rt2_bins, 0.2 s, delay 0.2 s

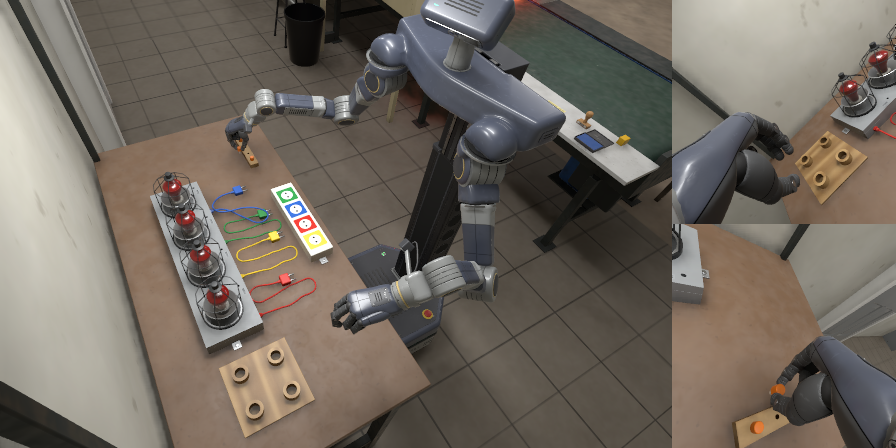R 470 -508 79, 0 0 -100, 74 -67 0, 3, tips 15 33 124, 16 57 125, 7 45 63, -10 42 56, -22 41 51. L 516 351 279, 33 -10 -94, -90 27 -34, 25, tips 15 -27 125, 24 -66 125, 6 -67 125, -10 -40 66, -21 -39 59. Base. Camera 778 667 1117, -34 -52 -78, -87 48 6

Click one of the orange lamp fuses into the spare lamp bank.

0 161 144 133 128 128 128 255 128 128 128 128 128 128 128 128 128 128 128 128 128 128 128 128 128 128 128 128 128 188 128 128 128 128 128 128 128 128 128 128 128 128 128 128 128 128 128 128
